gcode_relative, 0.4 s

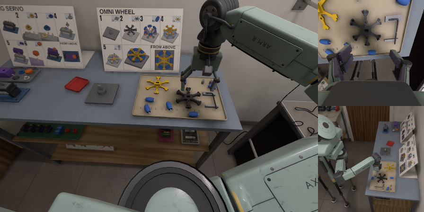R 635 -47 121, -1 -1 -100, 6 -100 1, 98. Base. Camera 230 16 488, 60 13 -79, 21 -98 0

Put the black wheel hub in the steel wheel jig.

G91 G1 X31.1 Y28.9 Z-47.6 A0.3 B0.1 C0.7 S97.9
